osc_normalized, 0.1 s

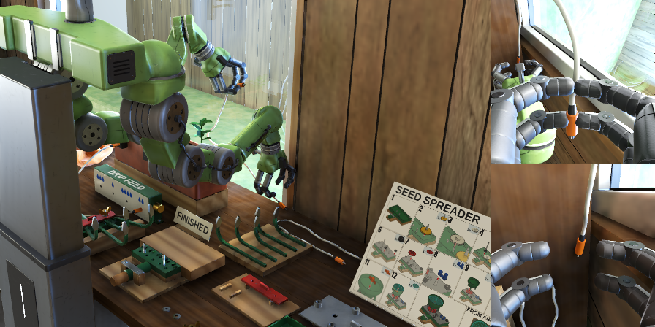R 657 -31 886, 20 0 -98, 98 1 20, 41, tips 19 -29 131, 18 29 130, -18 29 131, -18 -29 131. L 632 121 1190, 61 -26 -75, 79 11 61, 0, tips 18 7 130, 18 -6 130, -18 -11 129, -18 10 129. Base. Camera -740 -1334 1798, 64 66 -40, 72 -69 2

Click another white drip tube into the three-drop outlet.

[0.000, 0.000, 0.000, 0.000, 0.000, 0.000, 0.35, 0.000, 0.000, 0.000, 0.000, 0.000, 0.000, 0.000, 0.000, 0.000, 0.000, 0.000, 0.000, 0.000, 0.000, 0.000, 0.000, 0.000, 0.000, 1.00, 0.000, 0.000, 0.000, 0.000, 0.000, 0.000, 0.000, 0.000, 0.000, 0.000, 0.000, 0.000, 0.000, 0.000, 0.000]
